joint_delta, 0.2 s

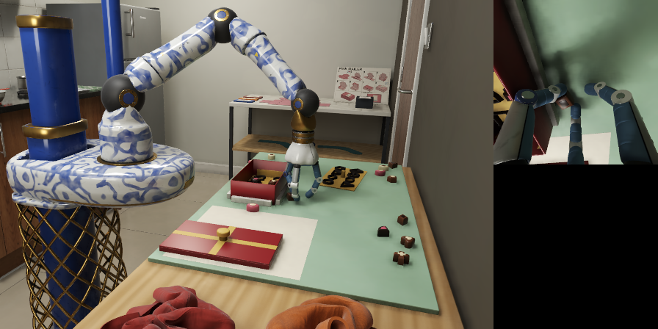R joints -47 52 -45 100 48 49 17, 524 120 28, 0 0 -100, 79 -61 0, 33, tips 0 -24 146, 21 12 147, -21 12 147. Torso joints 506. Base. Camera 672 -929 424, -27 92 -29, 96 28 2

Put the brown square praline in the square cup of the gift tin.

R500500500500500500500492t500504500i496498500m504497500 B500500500
